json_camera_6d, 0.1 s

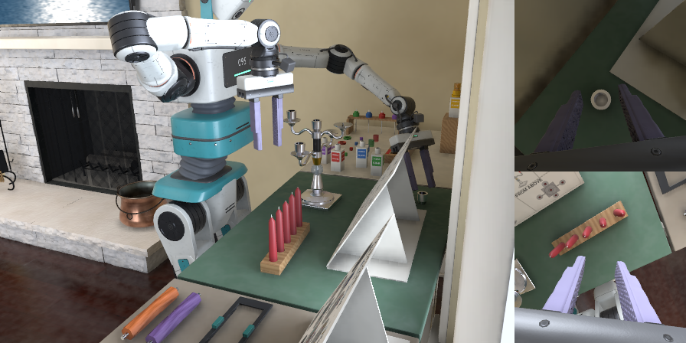R 26 -70 1217, 5 94 34, -88 20 -44, 44. L 512 42 1544, 19 97 -16, -95 14 -28, 52. Base. Camera 1426, -5 -94 -34
{"right": {"position": [0.026, -0.070, 1.217], "rotation": [0.479, 0.274, -0.834, -0.877, 0.198, -0.438], "gripper": 0.044}, "left": {"position": [0.512, 0.042, 1.544], "rotation": [0.252, -0.204, -0.946, -0.948, 0.144, -0.283], "gripper": 0.052}, "base": [0.000, 0.000, 0.000]}

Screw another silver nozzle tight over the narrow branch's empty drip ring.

{"right": {"position": [0.026, -0.070, 1.217], "rotation": [0.479, 0.274, -0.834, -0.877, 0.198, -0.438], "gripper": 0.044}, "left": {"position": [0.513, 0.066, 1.552], "rotation": [0.250, -0.198, -0.948, -0.948, 0.148, -0.281], "gripper": 0.052}, "base": [0.000, 0.000, 0.000]}
